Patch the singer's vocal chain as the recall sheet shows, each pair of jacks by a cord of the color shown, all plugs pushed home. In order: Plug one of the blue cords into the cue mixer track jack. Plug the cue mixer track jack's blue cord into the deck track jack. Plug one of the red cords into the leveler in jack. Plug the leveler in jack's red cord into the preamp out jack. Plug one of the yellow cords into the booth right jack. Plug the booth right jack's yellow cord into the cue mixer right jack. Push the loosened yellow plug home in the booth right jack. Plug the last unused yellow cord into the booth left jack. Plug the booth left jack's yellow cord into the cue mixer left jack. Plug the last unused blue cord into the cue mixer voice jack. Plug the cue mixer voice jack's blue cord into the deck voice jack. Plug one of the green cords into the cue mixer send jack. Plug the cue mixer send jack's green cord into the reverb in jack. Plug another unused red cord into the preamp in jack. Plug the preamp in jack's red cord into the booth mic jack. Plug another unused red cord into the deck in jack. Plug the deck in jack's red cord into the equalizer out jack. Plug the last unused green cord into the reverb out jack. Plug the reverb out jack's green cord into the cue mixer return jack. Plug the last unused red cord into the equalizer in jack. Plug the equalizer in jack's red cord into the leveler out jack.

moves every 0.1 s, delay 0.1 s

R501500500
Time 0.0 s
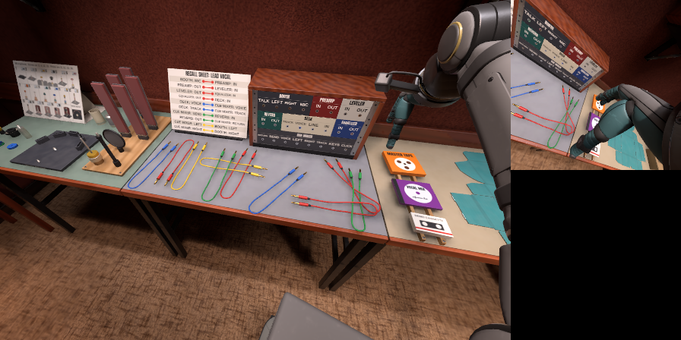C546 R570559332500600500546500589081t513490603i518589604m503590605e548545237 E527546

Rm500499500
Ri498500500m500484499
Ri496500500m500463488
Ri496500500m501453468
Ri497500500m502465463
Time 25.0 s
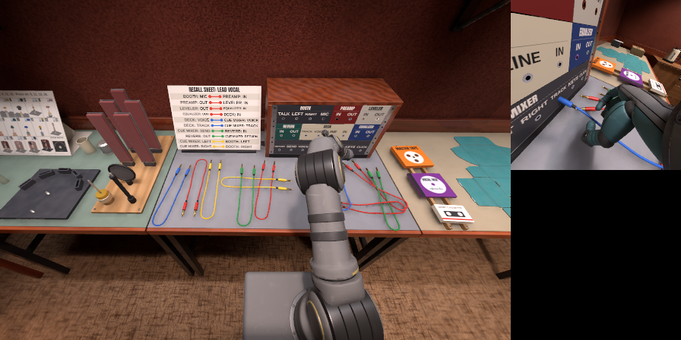C549 R587653396500589546600500500014t514521590i514558591m505537565e531577311 E500549

R432507488489495500500m500499498
R434514493490496500500
R440522496491496500500
R457528500
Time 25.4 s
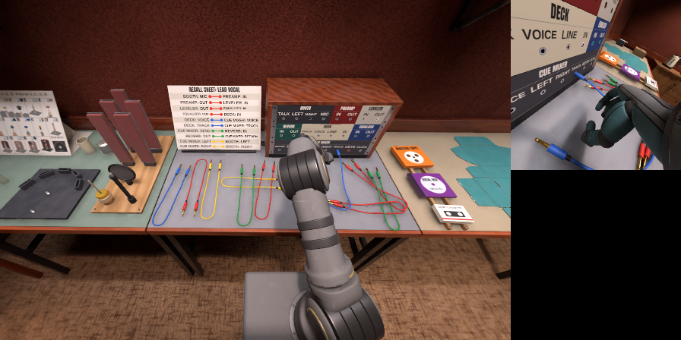C549 R565656392498594535600500505014t514521590i514558591m505537562e521573307 E500549

R474529503496498500500
R489524504
R497518503
R500511502
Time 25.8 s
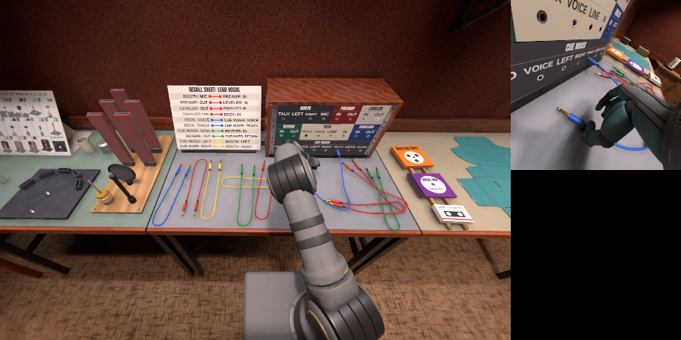C549 R556665392498595531600500507013t514521590i514558591m505536562e517579308 E500549

R501506501
R501503501
hold
hold
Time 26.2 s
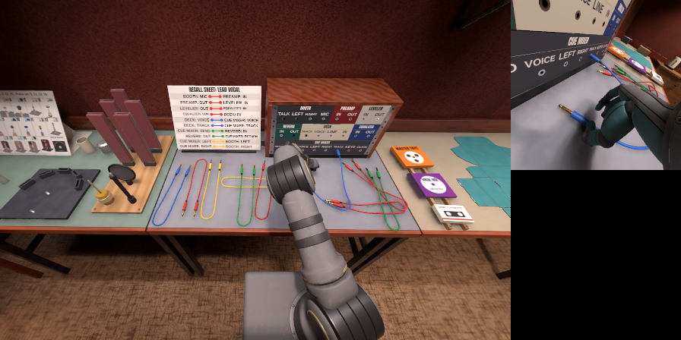C549 R556667393498595531600500507013t514521590i514558591m505536562e516581310 E500549

hold
R501502501
R501506502
R501511504500499500500
R501514506
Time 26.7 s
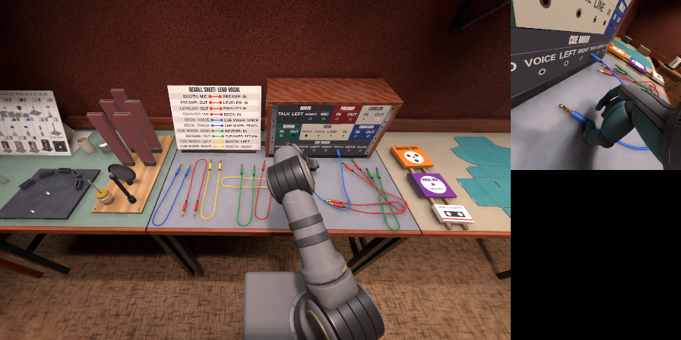C549 R556669393498595531600500507013t514521590i514558591m505536562e517582310 E500549

R502517506
R502517505
R502515503
R501511502
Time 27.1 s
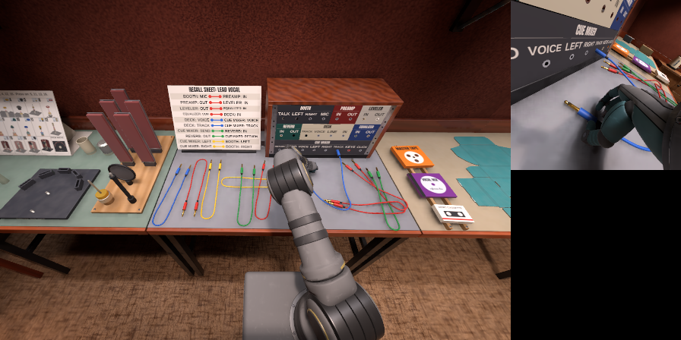C549 R556675395497595531600500508013t514521590i514558591m505536562e517587313 E500549

R500507501
R500505501
hold
hold
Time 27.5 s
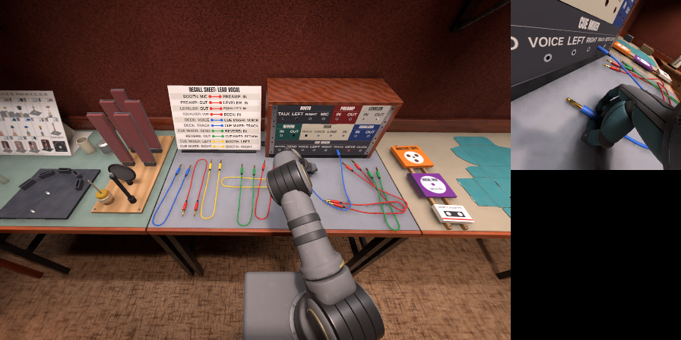C549 R556676396497595531600500508013t514522590i514558591m505536562e517588313 E500549

hold
Rt500504501i500496501
hold
Ri500496501
Rt500503500i500495500
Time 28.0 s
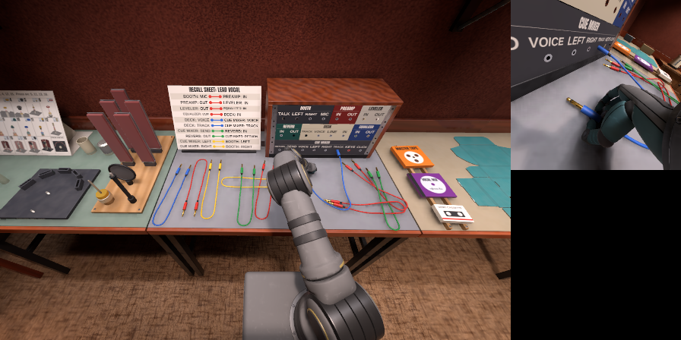C549 R556676396497595531600500508010t514523590i515555591m505536562e517588313 E500549

hold
Rt500502500i500495500
Rt500502501i500496501
Rt500502501i501496501
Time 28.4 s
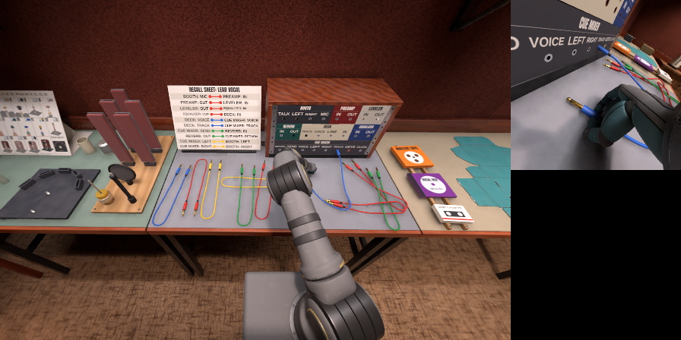C549 R556676396497595531600500508005t515526590i515550591m505536562e517588313 E500549

Rt500498500i500499500
Rt500502499i501497498m500500499
Rt500507497i501494496m500500497
Rt501510496i502491495
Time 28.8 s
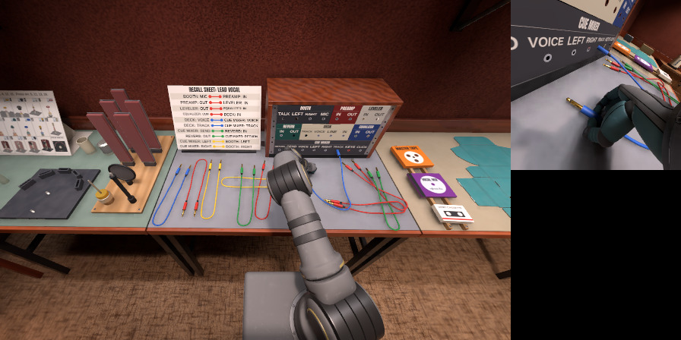C549 R556676396497595531600500508004t515526590i516548591m505536562e517588313 E500549

Ri501492496m500500497
Rt501510497i501491496m500500497
hold
Rm500500497
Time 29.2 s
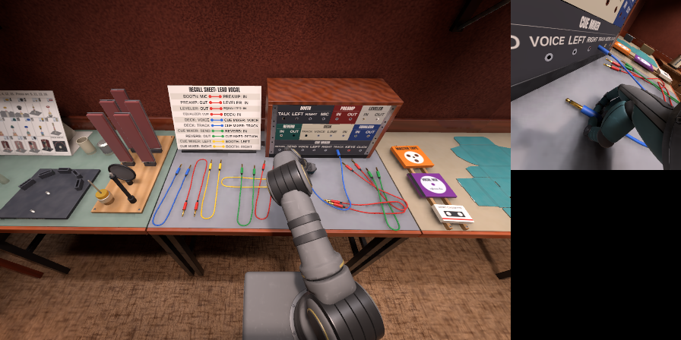C549 R556676396497595531600500508002t515528589i516547590m505536558e517588313 E500549

hold
hold
Rm500500498
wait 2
R501502500506500500500m500501499
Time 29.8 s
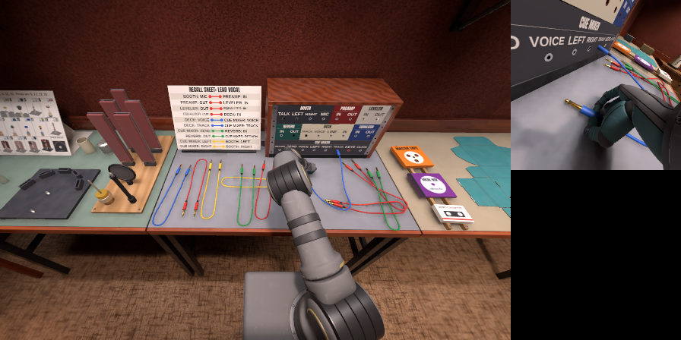C549 R556676396497595531600500508002t515528589i517547591m505536554e517588313 E500549

R501502499512500501500
R501501499518500501500
R501501499521500502500
R501501499522500502500
